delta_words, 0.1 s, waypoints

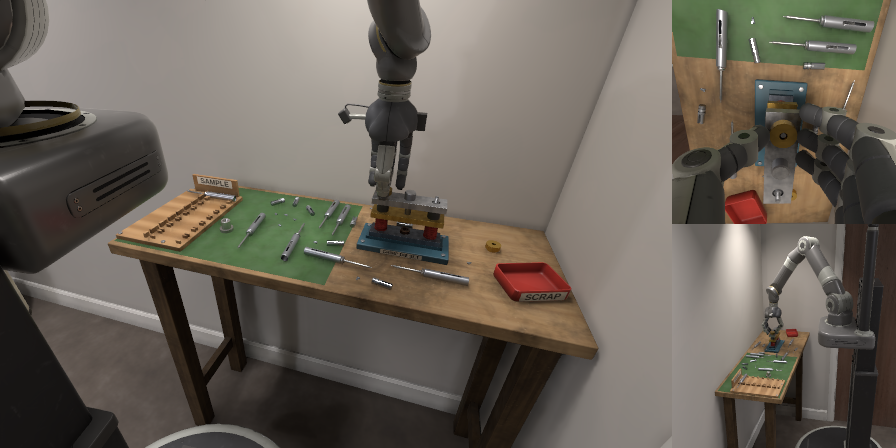R 111 286 661, 2 100 5, 26 -6 96, 30, tips 0 -28 176, 30 25 178, 0 25 178, -30 26 178. Base. Camera 1254, 1 51 86, 100 -2 0

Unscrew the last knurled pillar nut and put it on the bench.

R up 1 near 1 tipaway 0 close 17t500506498i500497500m500497500r500497500 B500500500
